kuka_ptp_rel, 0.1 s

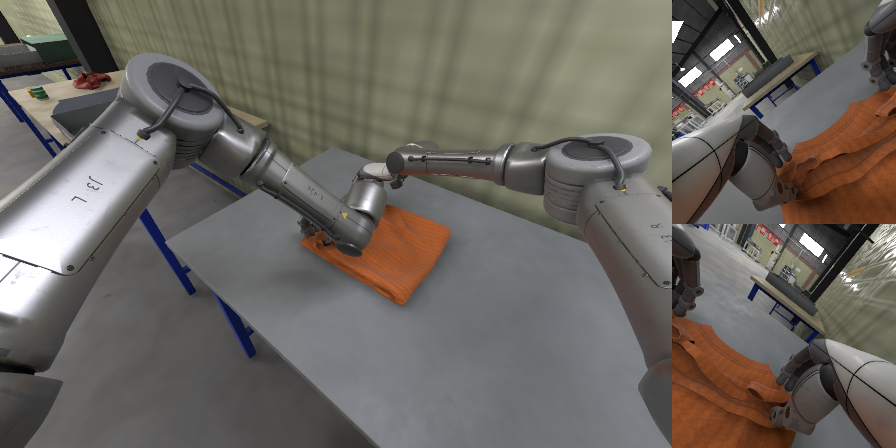R joints 83 39 -93 68 111 -24 -15, 826 -91 847, 10 13 -99, 63 76 16, 30, tips 15 27 134, 25 74 135, 7 74 135, -12 74 131. L joints 103 20 -117 99 72 -85 153, 666 39 846, 10 12 -99, -63 -76 -16, 29, tips 15 -28 134, 25 -73 135, 6 -73 135, -11 -74 131. Torso joints 658. Base. Head 0 42. Camera 141 -1 1363, 74 0 -67, 0 -100 0

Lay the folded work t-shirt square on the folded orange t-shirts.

R: PTP_REL {A1 -0.87, A2 0.06, A3 1.06, A4 0.11, A5 0.06, A6 1.46, A7 -0.98}
L: PTP_REL {A1 0.09, A2 -0.55, A3 -0.82, A4 -0.15, A5 -0.76, A6 -0.97, A7 0.54}
